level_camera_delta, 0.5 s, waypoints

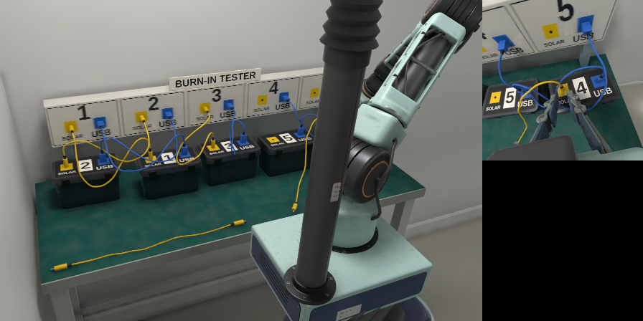R 342 636 1305, -28 82 50, 87 0 49, 24. Camera 795, 2 52 85, 100 -4 0

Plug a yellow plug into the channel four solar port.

R526471432483499491500
